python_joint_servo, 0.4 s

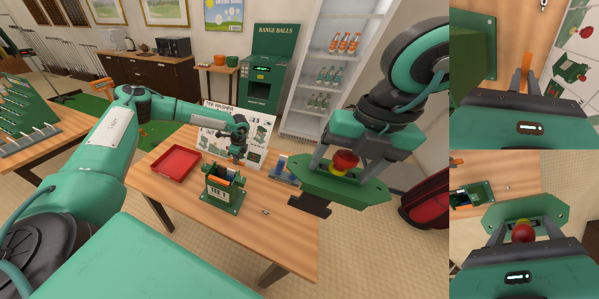R joints 120 34 -89 118 -60 93 -95, 420 -88 395, 0 0 -100, 1 -100 0, 80. L joints 97 38 -114 93 -85 70 -36, 621 211 97, -1 0 -100, 100 0 -1, 15. Torso joints 642. Base. Head 26 42. Camera 131 37 640, 67 32 -67, 44 -90 0
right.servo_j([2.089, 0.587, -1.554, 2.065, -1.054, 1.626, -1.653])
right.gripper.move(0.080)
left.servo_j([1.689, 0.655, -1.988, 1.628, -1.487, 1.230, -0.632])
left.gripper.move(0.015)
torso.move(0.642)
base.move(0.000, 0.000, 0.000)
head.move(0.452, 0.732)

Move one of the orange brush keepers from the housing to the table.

right.servo_j([2.093, 0.587, -1.551, 2.062, -1.049, 1.630, -1.654])
right.gripper.move(0.070)
left.servo_j([1.589, 0.623, -2.032, 1.578, -1.557, 1.123, -0.622])
left.gripper.move(0.000)
torso.move(0.641)
